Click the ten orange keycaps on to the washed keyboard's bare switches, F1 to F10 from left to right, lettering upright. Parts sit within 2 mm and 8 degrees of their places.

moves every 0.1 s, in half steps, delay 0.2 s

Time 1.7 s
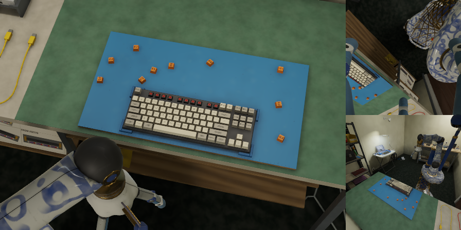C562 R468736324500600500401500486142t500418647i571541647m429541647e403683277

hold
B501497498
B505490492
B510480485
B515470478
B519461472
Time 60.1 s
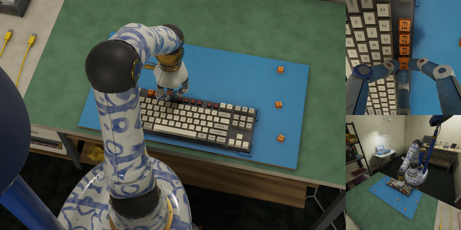C562 R493801428500600500569500573009t500485646i514508647m494504646e470683373

R502504501500498500500
R501510503
R501510503
R500508500
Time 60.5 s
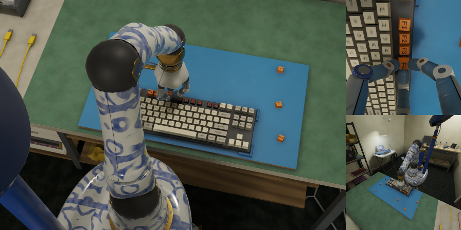C562 R493803428500600500568500573009t500485646i514508647m494504646e470684374

hold
R500502500
R500502500
hold
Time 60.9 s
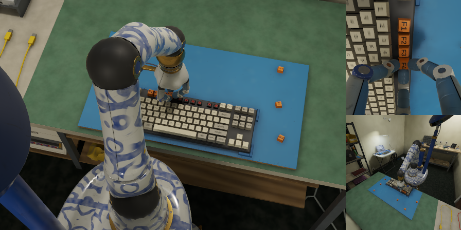C562 R493804428500600500568500573009t500485646i514508647m494504646e470684375

hold
Ri497497498m501499500
Rt500501500i499499500
Rt500499500i501500500m499500500
Rt500498500i501501500m499501500
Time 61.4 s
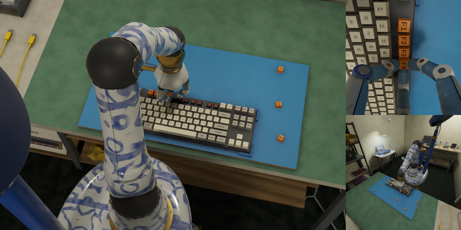C562 R493804428500600500568500573009t500485646i514508647m494504646e470684375

Rt500498500i502501500m498501500
Rt500498500i502501500m497502500
Rt500497500i502501500
Ri501500500
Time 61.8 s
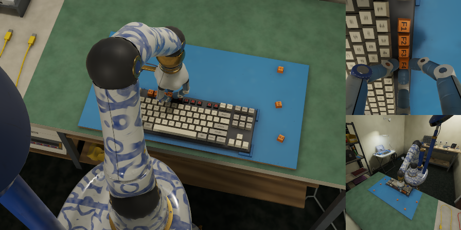C562 R493804428500600500568500573013t500483646i516509647m493504646e470684375

Rt500497500i499499500
hold
hold
R500496500t500497501
R500494500
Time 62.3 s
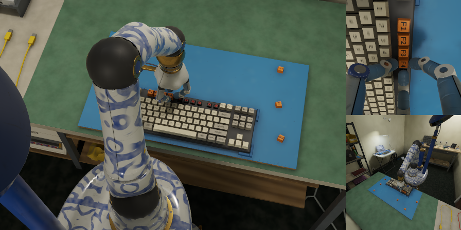C562 R493804428500600500568500573015t500482646i516509647m491506646e470684375

R500490500
R500486500
R500486500t500501500m497502500
R500488500t500503500m494503500
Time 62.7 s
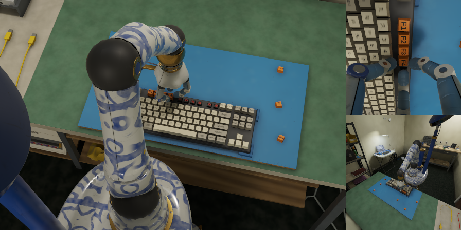C562 R493801428500600500568500573017t500479647i516509647m491506646e470683373

hold
hold
hold
R504500506
